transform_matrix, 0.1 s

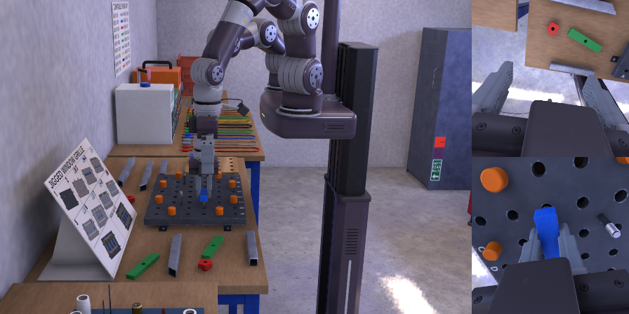R 339 62 75, 0 1 -100, 100 0 0, 23. L 322 434 301, 0 0 -100, 0 -100 0, 94. Base. Camera 309 1671 692, -4 -96 -29, -100 4 2
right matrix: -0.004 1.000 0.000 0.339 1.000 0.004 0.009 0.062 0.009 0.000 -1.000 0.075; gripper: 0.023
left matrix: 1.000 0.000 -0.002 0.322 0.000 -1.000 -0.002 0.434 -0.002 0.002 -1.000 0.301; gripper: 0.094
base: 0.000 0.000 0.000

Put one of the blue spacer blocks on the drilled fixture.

right matrix: -0.004 1.000 -0.002 0.339 1.000 0.004 0.023 0.062 0.023 -0.002 -1.000 0.071; gripper: 0.000
left matrix: 1.000 0.000 -0.001 0.322 0.000 -1.000 -0.001 0.434 -0.001 0.001 -1.000 0.301
